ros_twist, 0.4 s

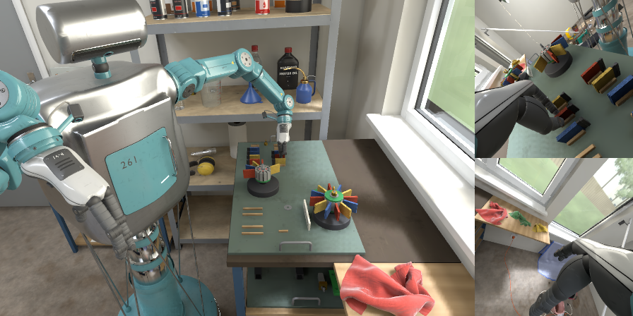R 390 -267 1218, 0 0 -100, 100 0 0, 96, tips 15 -12 123, 21 106 124, 4 106 125. L 226 611 846, 0 0 -100, -54 84 0, 0, tips 15 -36 124, 16 -54 126, 6 -43 74. Base. Camera 770 -412 1541, -52 68 -52, 81 58 -6

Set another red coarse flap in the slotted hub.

right_twist: {linear: {x: 0.000, y: 0.000, z: 0.000}, angular: {x: 0.00, y: 0.00, z: 0.00}}
right_gripper: {position: 0.096}
right_thumb: {thumb_x: 0.000, thumb_y: 0.000, thumb_z: 0.000}
right_index: {index_x: 0.000, index_y: 0.000, index_z: 0.000}
right_middle: {middle_x: 0.000, middle_y: 0.000, middle_z: 0.000}
left_twist: {linear: {x: 0.000, y: 0.000, z: 0.012}, angular: {x: 0.00, y: 0.00, z: 0.00}}
left_gripper: {position: 0.000}
left_thumb: {thumb_x: 0.000, thumb_y: -0.012, thumb_z: -0.005}
left_index: {index_x: 0.002, index_y: 0.011, index_z: -0.005}
left_middle: {middle_x: 0.000, middle_y: 0.000, middle_z: -0.011}
cmd_vel: {linear: {x: 0.000, y: 0.000}, angular: {z: 0.000}}
